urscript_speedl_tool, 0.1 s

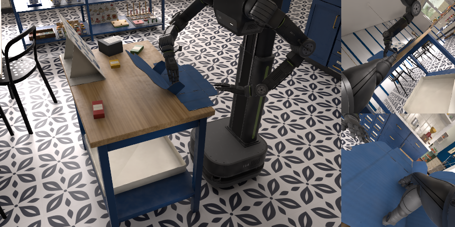R 22 858 1510, 0 100 -3, 30 -3 -95, 81, tips 13 -9 103, 17 89 104, 3 90 105, -11 90 102, -23 88 85. L 305 948 1473, -62 77 15, 75 64 -19, 25, tips 46 -87 63, 22 -121 81, 3 -128 86, -14 -119 86, -34 -103 71. Base. Camera 1651, 0 59 81, 100 0 0

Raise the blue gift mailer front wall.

speedl(in_tool([0.000, 0.000, 0.000, 0.00, 0.00, 0.00]), a=5) # right
rq_move(0) # right
set_thumb([0.000, 0.000, 0.000]) # right
set_index([0.000, 0.000, 0.000]) # right
set_middle([0.000, -0.010, 0.001]) # right
set_ring([0.000, 0.000, 0.000]) # right
set_little([0.000, 0.000, 0.000]) # right
speedl(in_tool([0.009, -0.133, 0.053, -0.04, 0.04, -0.01]), a=5) # left
rq_move(175) # left
set_thumb([0.000, 0.000, 0.000]) # left
set_index([0.000, 0.000, 0.000]) # left
set_middle([0.000, 0.000, 0.000]) # left
set_ring([0.000, 0.000, 0.000]) # left
set_little([0.000, 0.000, 0.000]) # left
set_base([0.000, 0.000, 0.00])
